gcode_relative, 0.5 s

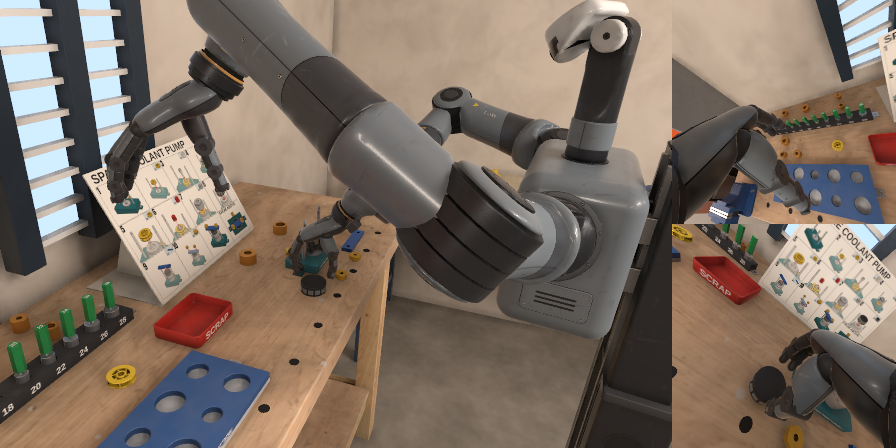R 524 11 50, 0 1 -100, 99 17 0, 57, tips 17 9 124, 27 83 125, 6 82 125, -13 42 57. L 515 416 372, 0 0 -100, -79 -61 0, 96, tips 17 13 122, 29 -106 123, 6 -107 125, -18 -107 121. Base. Camera 73 859 588, 39 -83 -41, -89 -45 5

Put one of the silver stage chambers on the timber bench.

T1 G91 G1 X24.9 Y-40.4 Z91.5 A0.0 B-0.3 C14.3 S78.5
T1 M100 (thumb) -0.1 -6.5 0.1
T1 M100 (index) 0.7 7.6 0.0
T1 M100 (middle) 0.0 8.5 -0.5
T1 M100 (ring) 0.1 -1.6 7.7
